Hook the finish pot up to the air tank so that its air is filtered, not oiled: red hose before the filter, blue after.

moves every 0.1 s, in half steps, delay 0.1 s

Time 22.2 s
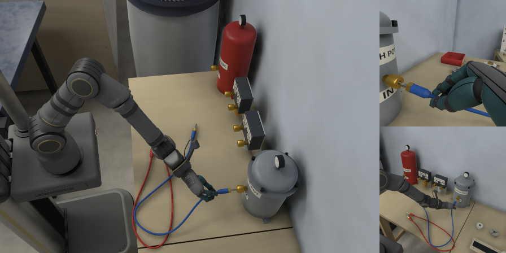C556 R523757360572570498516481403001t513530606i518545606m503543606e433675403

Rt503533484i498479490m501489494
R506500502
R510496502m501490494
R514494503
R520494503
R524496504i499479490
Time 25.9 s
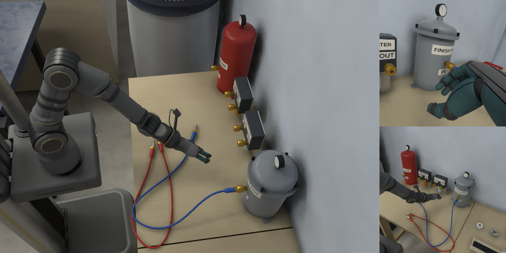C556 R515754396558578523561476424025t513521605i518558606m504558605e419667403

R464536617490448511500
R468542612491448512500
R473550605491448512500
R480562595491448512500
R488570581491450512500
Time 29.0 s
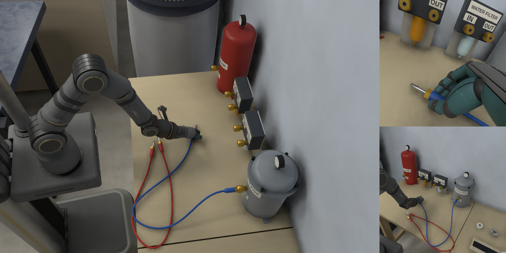C556 R507782431528587539595481474012t514526604i517550605m504551605e434677410

Rt500514496
Ri499489496m500496498
hold
hold
R504486499499508502500
R506464500499518502500
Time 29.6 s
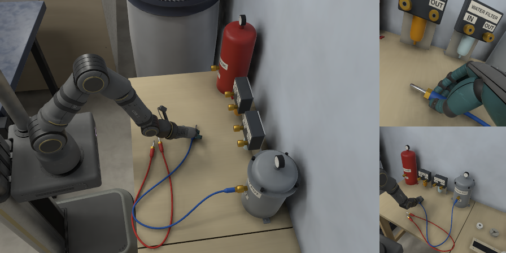C556 R507782431529587539595481474010t514527604i518549606m503551605e434678410

R513436500500532500500
R513416498500542500500t501509497i499493497m500498499
R517408493500550500500t501510497
R520410486500554500500t501512496i499492497m500497499
R522416474502554501500t502513496i500491497m500496499
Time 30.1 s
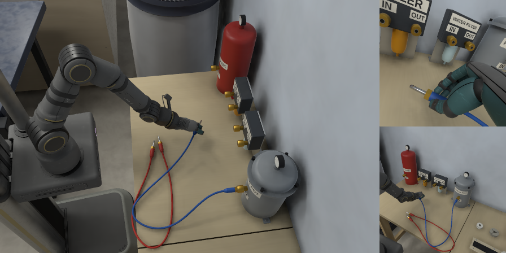C556 R510769430537588531586480453010t513527604i517549605m503551605e425673414

R526422465502554501500t502514496i500490497
R529432449501554503500
R534444436499554502500m501495498
R536452424499556502500
R536460417499556502500
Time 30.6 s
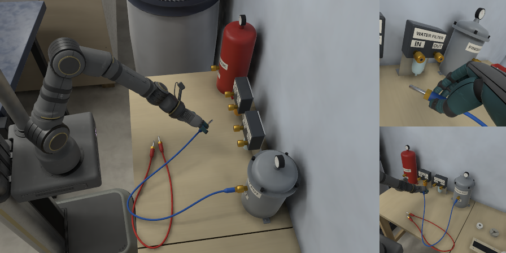C556 R516755421545588517565481426010t514527604i518548606m504551605e418670417

R538466418499556502500t502512496i499491496m500496498
R541476421499554502500t502510497i499493497m500497499
R545492435499554502500
R547510453499552502500
R542524473500544500500
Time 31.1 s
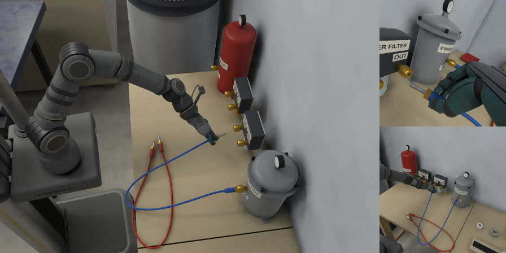C556 R524750407547588499534481408010t514527604i518548605m504551605e424673417

R535532487500534500500t501512496i499491497m500497498e552556527
R523524496500522500500t501513496m500496498
R513514498t501512496m500497498
Rt502510497i499492497
Rm500498499
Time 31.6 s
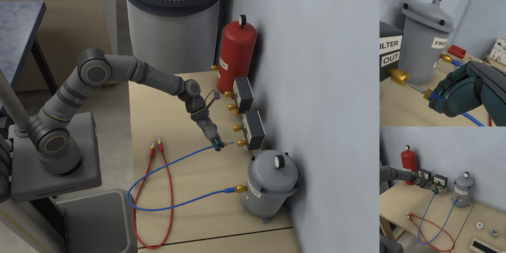C556 R530755404546588490516481403010t514527604i518548605m504550605e433682421

R501500498
hold
hold
hold
R503498499500502506500
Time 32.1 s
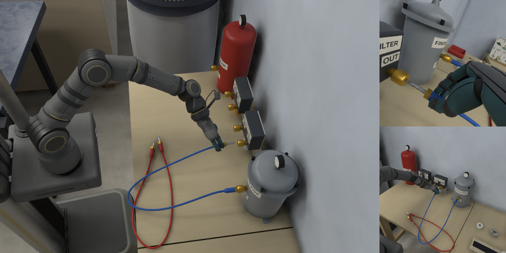C556 R530755404546588490516481403010t514527604i517548605m504550605e433683421

R505498498498504510500
R510496497498506516500
R510496497498506516500
R511496498499504515500
R511498498
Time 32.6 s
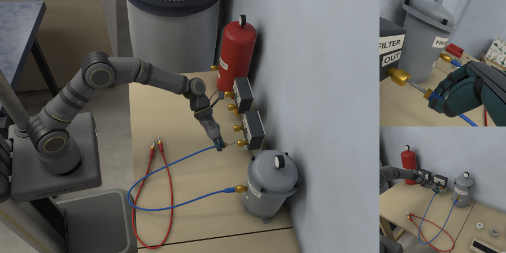C556 R531754404539591488515481403010t515527604i517548605m504550605e436685420

R513500500
R515500501
R515500501t498503499i500498500m500499500
R513500500t497496502i501503502m500500501
Rt497498502i501499502m500497501
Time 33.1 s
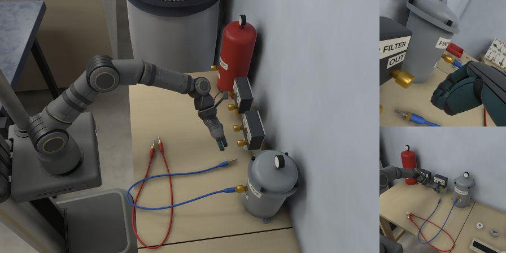C556 R533755404536592488515481403000t515533603i517543604m504548604e439687419

R504498499t499500502i501498501
Rt500503500m500495500
Rt500505500m500495500
Rt500504499i499497499m500499500
Rt501509497i499493498m500498499
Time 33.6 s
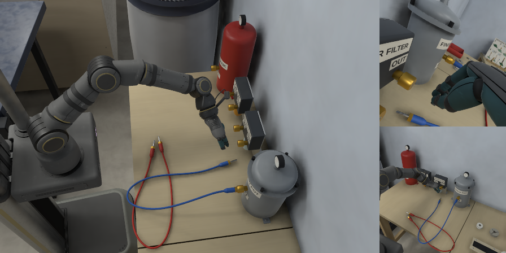C556 R534754404536592488515481403000t513534605i518543606m504543605e439688419

Rt501514495i499490496m500497498
R499514496501494498500t501510496i499493497m500499499
R500538489502486494500t501499499i500503500m500506500
R499566480502478488500t501487501i501514501m500513501
R498590476504470482500t501484501i501518501m500514501
R496594475504468482500t500487501i500512500
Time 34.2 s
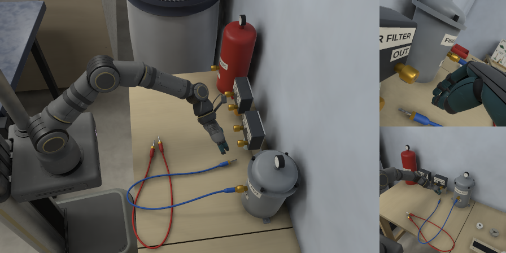C556 R534760403540591491521481404007t513530604i518549606m504551605e439687420

R496588477505470485500
R495566483503478491500i499501499
hold
hold
hold
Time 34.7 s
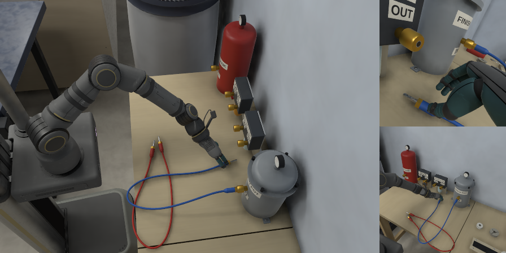C556 R534774400548588500535481408024t512521605i518558605m504558605e439690424

hold
hold
R504512501500498500500
R508526503e508522513
R509534503
R511536504
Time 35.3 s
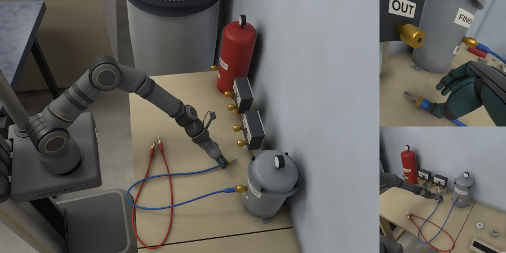C556 R534776400548588500535481408025t512521605i518558605m504558605e439692424

R511532504
R509528503503500499500
R506520502
hold
R503508499500500500500
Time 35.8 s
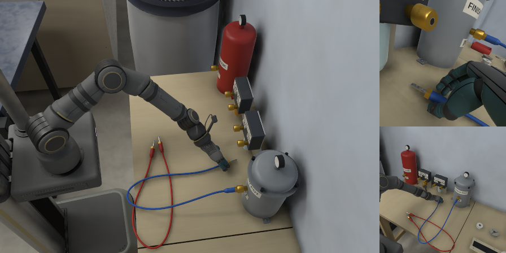C556 R536781401549587501535481408024t513521604i518558605m504558605e441697426

Rt500502500i500498500m500497500
Rt500504500i500495500m500495500
Rm500495500
Rt499503500i500495500m500494500
Rt498503500i500495500m500494499
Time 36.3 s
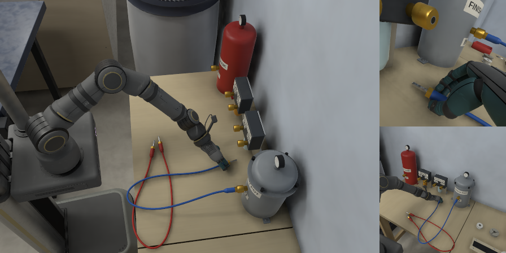C556 R536782401549587501536481408016t514525604i518554605m504554606e442697426

Ri500495500m500494499
Rt498498500i500495500m500494500
Rt499504499i500497499m500499499
R500506500t500510497i500495497m500498498
Rt500516495i499493497m500497498
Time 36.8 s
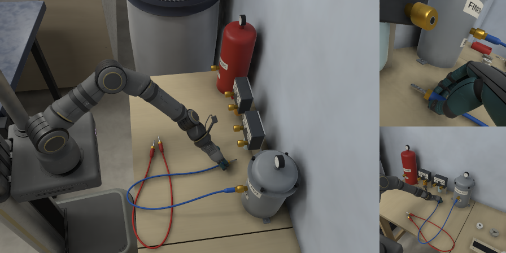C556 R536782401549587501535481408012t514525604i518549606m504550606e442697426

Ri499492497m500495498
Rt500513496
Ri500491497
hold
hold
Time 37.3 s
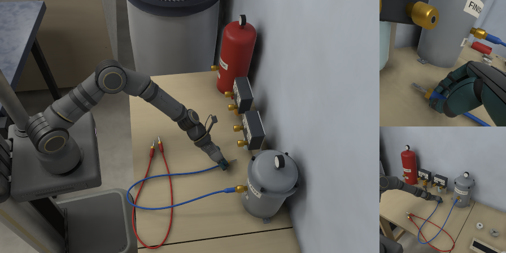C556 R536782401549587501535481408010t514528604i517550605m504551605e442697426

R500484500500502500500
R498460499499506502500
R496434501499510502500
R487414500501514503500t500508498i499494498m500496499
R471406504501516503500
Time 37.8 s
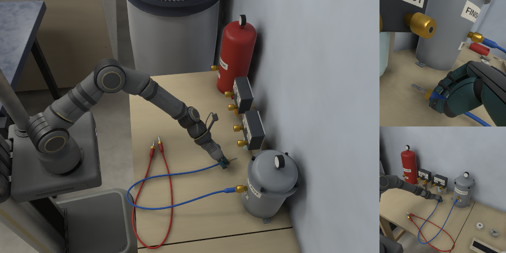C556 R536778401549587499533481408010t514528604i518550605m504551605e441694425

R455402507501516503500e452434487
R447406513499518502500i500495498e446438491
R448414515499520502500t501511497i500494498m500496498
R475436516499520502500t501512496i500493498
R503460514499516502500t501514495i499492497m500495497
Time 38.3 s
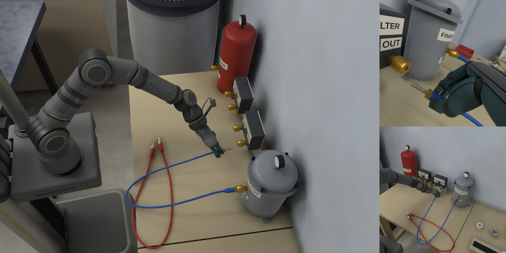C556 R529760402547588494523481405010t514527604i518549605m504550606e433682421

R516482510
Rt501508497i500495498m500496498
R506498500
R503498499
Rm500497499
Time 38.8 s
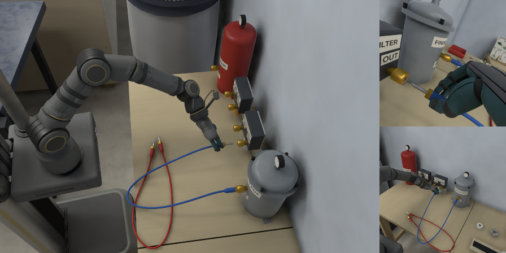C556 R529755404546588491517481403010t514527604i518550605m503550605e433682421

hold
R503500499
R510498497499502504500
R517498495500504506500
R520498497500504506500
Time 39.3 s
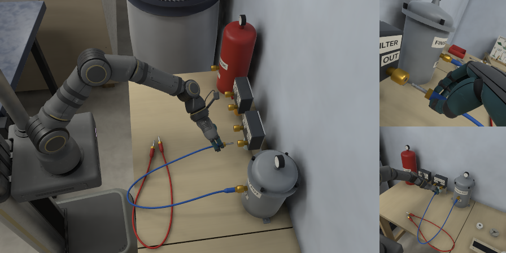C556 R529755404546588491517481403010t514527604i518550605m503551605e433683421

R518498498
R515498501
R515500501
R515500501
R513500500
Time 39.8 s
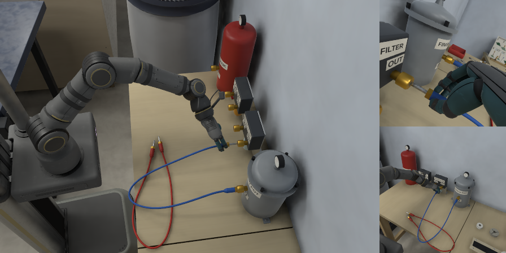C556 R533755404543589490516481403010t514527604i518550605m503551606e436685420

hold
R504498499
hold
hold
hold
R501500498t501514495i499491497m501494497
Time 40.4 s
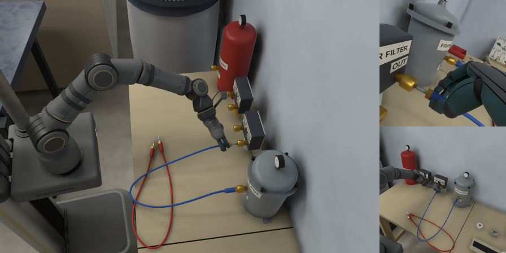C556 R534755404543590490515481403010t514527604i518549605m503550605e437686420

Rt502518494i499489496m501493497
R506500500
R510500502i499489496m500493497
R514500503
R515502505
R518500504
R519502505t503520492i499487495m500491496
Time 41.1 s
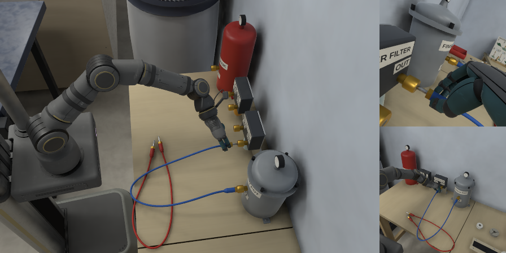C556 R536755405543590489515481403009t513528604i517549605m503550605e439688420

R522502504t504522491i499485494
R522502504t505525489i500484493m501490495
hold
R512502502
Rt506525489
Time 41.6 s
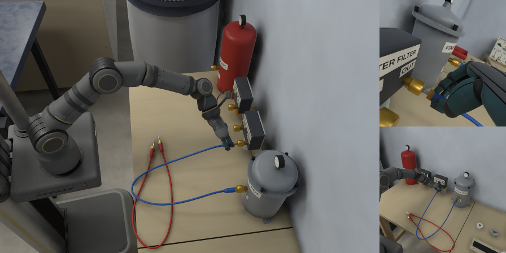C556 R538755405543590489515481403008t512528604i518549605m503550605e441690420

hold
hold
hold
R504504499t504518492i498489495m500492496
R502506501t501506498i499496499m500497499
R500506500t500499500i500501500m500501500
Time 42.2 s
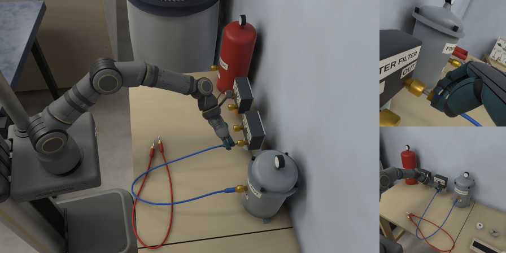C556 R538754405543589489515481403006t513530603i519547604m504550605e441690420

R498506499t500499500i500501500m500501500
R490506498501498492500t500498500i500501500m500502500
R479508494502496482500t500498500i500502500m500502500
R469508493504494472500t500496500i500503500m500503500
R465506491505494468500e451470529
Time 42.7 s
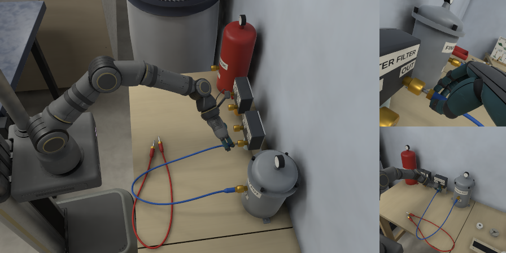C556 R537755405546588490515481403013t513527604i520551605m504553606e439688421

R463506491505494468500i500501499
R463506491505494468500t500501501i498500500m500498499
R463506491505494468500t500505500i498497500m500497499
R464506493505494468500t500500501i498500501
R472504494t500505499i499498500m500498500
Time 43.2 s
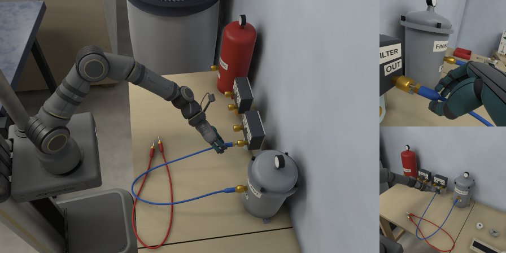C556 R531756404564576495516481403015t513525604i518553605m504554605e430684426

R484502496503498486500t501514495i499492497m500495498
Rt500499500i500501500m500500501
Rt500497502i501500501m500499501
Rt500498502i501499501m500497501
Rt500502501i500496500m500495500
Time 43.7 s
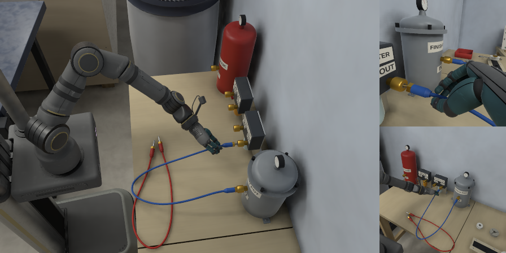C556 R528756403572569498515481403009t513529604i517551605m504551605e426684430

Rt500505500i500495500m500495500
Rt500505500i500495500m500495500
Rt500505500i500495500m500495500
Rt500506499i500494499m500494499
Rt500505499i500498499m500493499
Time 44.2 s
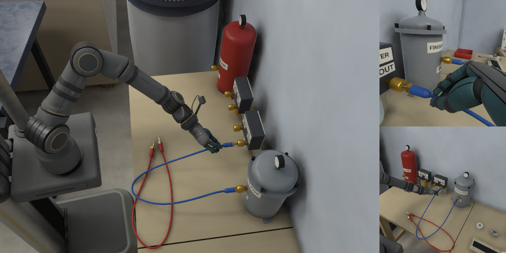C556 R528756403572569498515481403003t513530605i518546606m503545606e426684430

Rt500509497i499494498m500496498
Rt501520493i498487495m501493496
Rt503528487i498481492m501490494
Rt504531485i498479490m501489494
Rt504531485i499479490
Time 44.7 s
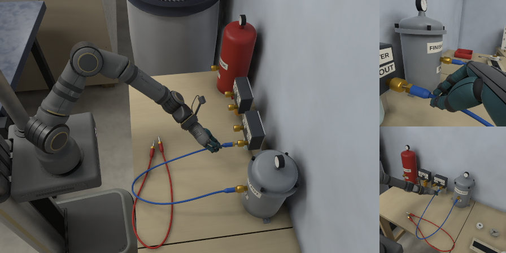C556 R528756403572569498515481403001t513531606i517546606m503543606e426683430

R508502501
R516502502
R523502502
R526502503
R530502505
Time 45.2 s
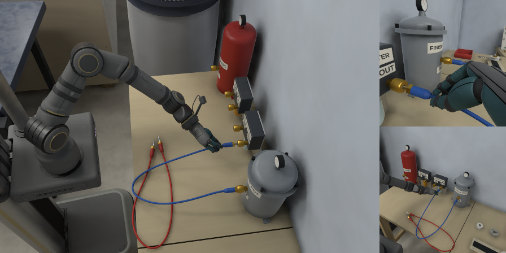C556 R528756403572569498515481403000t513531605i518545606m504542605e426684430

R534502506
R538502507
R540502508i498480491m501491495
R537502505i498480490
R536502507
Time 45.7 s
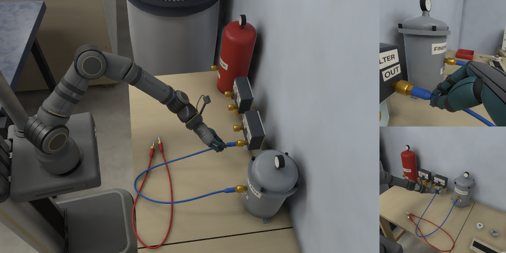C556 R532756404572569497515481403000t513530606i518545606m506542605e429685429

Rt502526489i498484493m497493496
Rt501521492i498488495m497495497
Rt501515495i499491496m498496498
Rt504510498i500494498m500496499
Rt505509498i500494498m501495498
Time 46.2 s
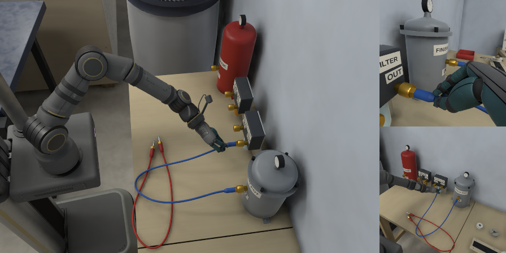C556 R533755404572569497514481403000t508534604i518544606m503544606e430686429

hold
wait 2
R509506503
R501506503t507503499i499496498m500500498
R497506501t507494500i500504499m500507499
R493502502t507487500i500511499m500513499
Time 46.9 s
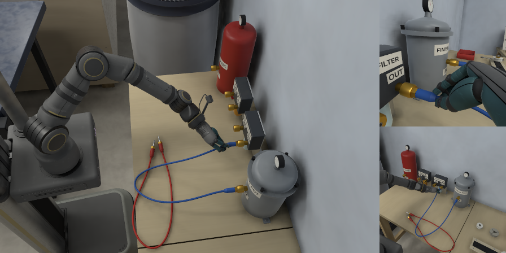C556 R534755404572569497514481403000t506534604i518547606m503544606e430686429

R489480502t507487501i500510499m500513500
R482456504500498500500t503490500i499509499e471468492
R474440508497490501500t501496500i499503499e456454486
R465438513496480505500t500499500i500501500m500501500
R463454514494468506500
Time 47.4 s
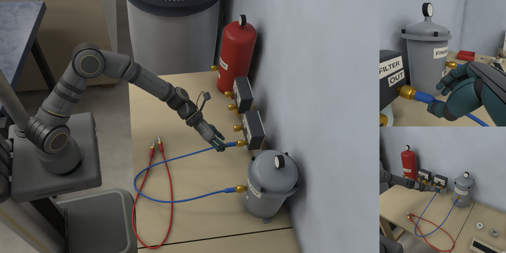C556 R531751405572569499516481403025t513520604i518559605m503558605e426682428

R460474515493458508500
R461494514490452509500i500499500
R461508514490450509500
R461514514490450509500
R461518514491450512500
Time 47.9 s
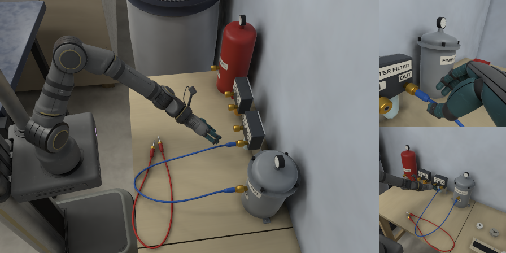C556 R524746408568573513541477412025t513520604i518558605m503558605e417674424

R462518512491450512500
R463518514491450512500
R465514515490448509500
R464512517490448509500
R464512517490448509500
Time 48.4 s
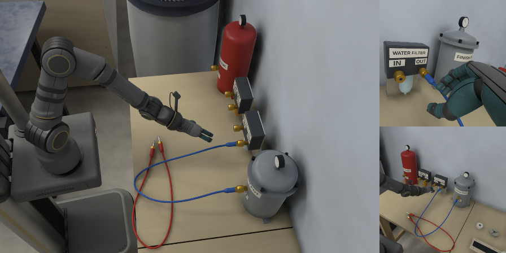C556 R516749411556578528569476431025t513520604i518558605m503558605e413668414

R466512517490448509500
R469510516490452509500
R472510513493458508500
R480506508494472506500
R488504504497484503500
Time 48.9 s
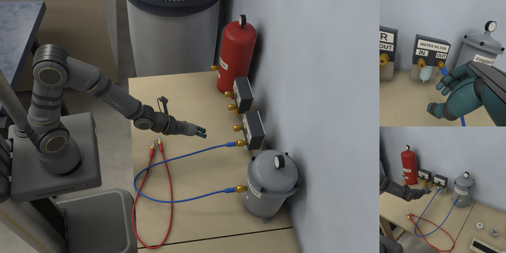C556 R509752415540583539588477458025t513520604i518558605m503558605e412664403

hold
hold
hold
hold
hold
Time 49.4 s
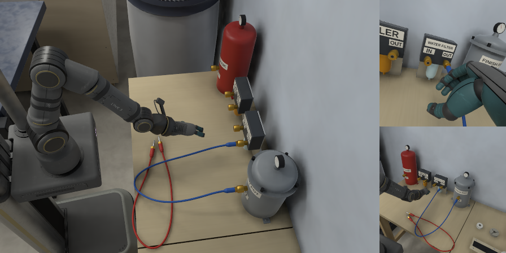C556 R508752415536584540591477465025t513520604i518558605m503558605e412664401

hold
hold
R502500501
hold
hold
R503500499
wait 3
B496500500
B484498500
B467496500
B453495499
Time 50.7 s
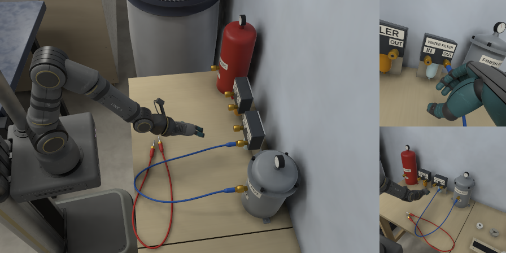C556 R507753415536584540591478465025t513520604i518558605m503558605e410664401

B447495499
B449495499
B458496500
B473497500
hold
